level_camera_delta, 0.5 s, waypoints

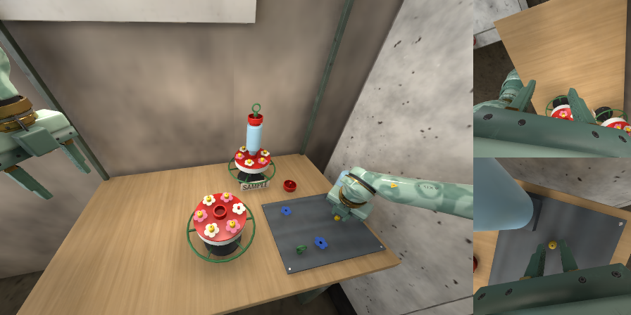R 370 508 321, 21 96 17, 65 0 -76, 26. L -340 225 219, 0 100 1, 31 -1 95, 60. Base. Head 0 38. Camera 542, 0 61 79, 100 0 0

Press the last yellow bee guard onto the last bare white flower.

R500517499 L500500500 B500500500 E499500
